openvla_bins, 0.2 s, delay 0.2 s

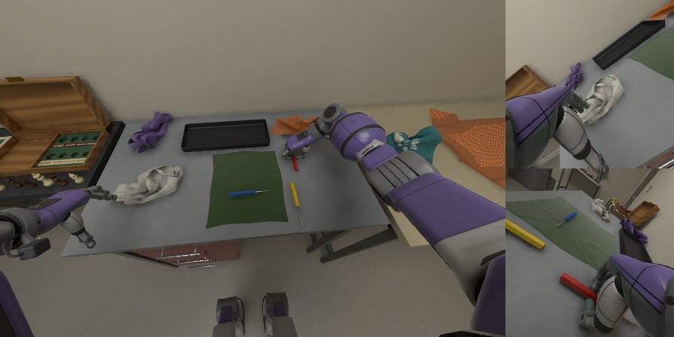R 165 -38 693, 0 58 82, -100 3 -3, 6, tips 17 31 106, 18 61 107, 6 44 74, -10 41 66. L -379 125 421, 0 57 82, 9 82 -57, 96, tips 15 12 123, 21 -106 124, 4 -106 125, -13 -107 122. Base. Head -5 55. Camera 1341, 0 -58 -82

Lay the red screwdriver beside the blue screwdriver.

128 128 128 128 128 128 6 129 131 127 129 126 127 128 128 126 128 128 126 128 128 128 128 128 128 255 128 128 128 128 128 128 128 128 128 128 128 128 128 128 128 128 128
